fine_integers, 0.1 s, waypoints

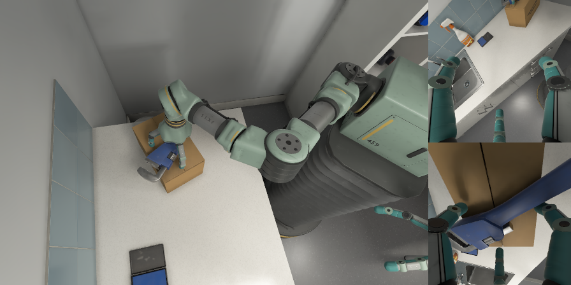R 426 -558 164, 13 0 -99, -44 89 -6, 126, tips 0 -70 147, 63 37 145, -60 35 147. L 403 38 338, 38 -66 -65, -87 -49 0, 142, tips 0 82 147, 71 -41 147, -71 -41 147. Camera 664 -339 909, -40 -15 -91, -54 84 10
42635,-55764,16394,-6913,29288,-423,12568,0,-6976,14688,6337,3666,14541,-6032,3462,14660,40301,3803,33780,21769,-12734,10111,14210,0,8202,14656,7110,-4105,14652,-7110,-4105,14652

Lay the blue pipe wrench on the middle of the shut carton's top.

42652,-55755,16994,-6996,29279,-337,11068,0,-6978,14685,5499,3152,14749,-6074,3461,14601,40365,3759,33751,21772,-12731,10114,14210,0,8202,14656,7110,-4106,14652,-7110,-4105,14652
